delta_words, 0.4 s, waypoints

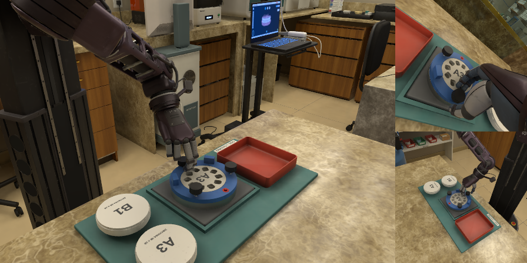R -31 364 581, 0 100 2, 51 2 -86, 33, tips 12 17 104, 20 62 106, 6 62 105, -8 34 56, -18 33 50. Base. Camera 427, 0 45 89, 100 0 0

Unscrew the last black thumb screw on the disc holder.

R right 1 up 2 near 2 cw 44 open 1t500500500i500500500m500500500r500500499l500500500 B500500500
